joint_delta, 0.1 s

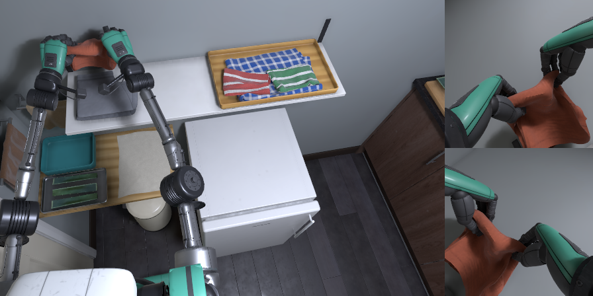R joints 90 4 -48 29 72 -12 -22, 810 -43 634, 81 31 -50, 45 22 86, 2, tips 15 37 125, 22 55 127, 3 54 126, -12 47 122, -28 48 109. L joints 82 5 -37 42 22 -18 17, 804 57 633, 84 -24 -49, -46 14 -87, 3, tips 14 -31 125, 19 -50 125, 4 -49 127, -12 -47 122, -28 -59 109. Torso joints 459. Base. Camera -12 -240 1360, 46 -12 -88, -18 -98 4

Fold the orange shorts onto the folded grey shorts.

R500499500500498500502498t502525489i498483493m501492496r500500500l500500500 L501502498499505501498497t503476491i502512496m501508496r500500500l500500500 B500500500
